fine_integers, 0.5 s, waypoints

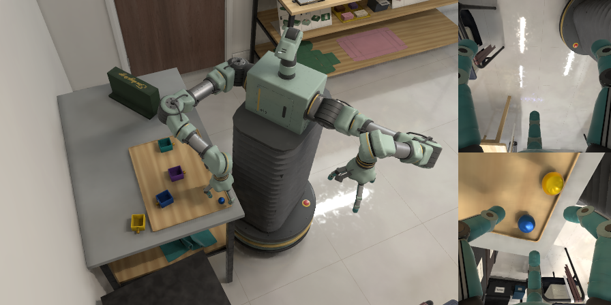R 436 -22 50, -8 -2 -100, -70 71 4, 82, tips 0 -50 147, 42 24 146, -43 24 147. L 300 428 309, 0 0 -100, 0 -100 0, 142, tips 0 82 147, 71 -41 147, -71 -41 147. Base. Camera 1170 497 1467, -52 -34 -79, -56 83 1
43569,-2157,5047,11569,-28289,-203,8237,0,-4959,14657,4233,2431,14625,-4273,2430,14685,30004,42816,30879,31385,-5,-16,14210,0,8198,14658,7109,-4105,14653,-7107,-4104,14654,0,0,0

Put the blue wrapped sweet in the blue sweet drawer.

43438,-1934,4834,9296,-29108,-292,8281,0,-4939,14657,4261,2443,14627,-4232,2468,14688,30009,42811,30885,31385,-5,-18,14210,0,8202,14656,7109,-4105,14652,-7109,-4104,14653,-1,0,0
